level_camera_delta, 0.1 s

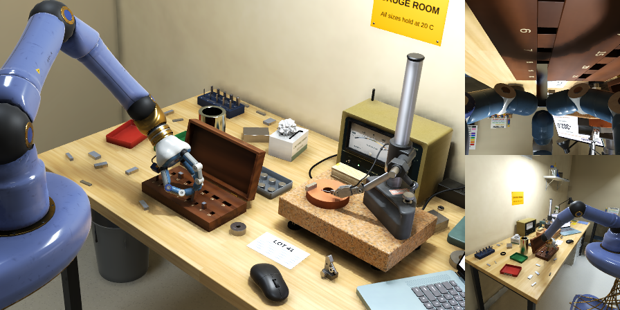R -59 875 1398, 57 63 -52, 81 -38 43, 7, tips 0 -13 133, 11 6 133, -7 4 131. Base. Camera 942, 2 48 87, 100 -3 0

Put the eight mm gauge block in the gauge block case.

R502503499501501500496t500502499i498497498m499500500 B500500500
